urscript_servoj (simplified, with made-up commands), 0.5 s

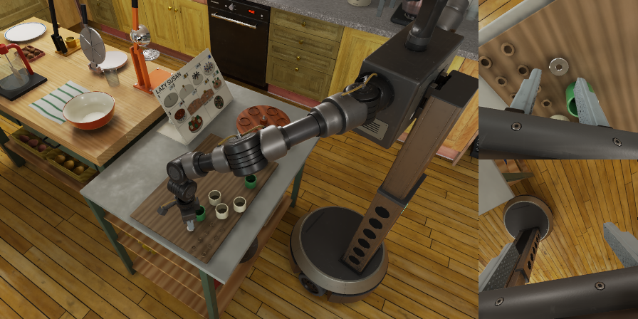R joints 3 136 19 129 -69 47 145, 323 -417 500, 0 0 -100, 0 -100 0, 110. L joints 83 74 -122 62 -53 15 -35, 375 721 74, 0 0 -100, 87 -49 0, 43. Torso joints 871. Base. Camera -201 1068 1138, 46 -49 -75, -73 -68 0
right: servoj([0.0471, 2.3727, 0.3265, 2.2537, -1.2053, 0.8126, 2.5325])
right: rq_move(0)
left: servoj([1.4401, 1.2845, -2.1291, 1.0818, -0.9337, 0.2668, -0.6121])
left: rq_move(155)
set_torso([0.871])
set_base([0.000, 0.000, 0.0000])

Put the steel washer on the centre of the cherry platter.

right: servoj([0.0488, 2.3717, 0.3254, 2.2542, -1.2062, 0.8125, 2.5315])
left: servoj([1.2982, 1.2212, -2.1204, 0.9994, -0.8112, 0.3147, -0.5760])
set_base([0.000, 0.000, -0.0003])
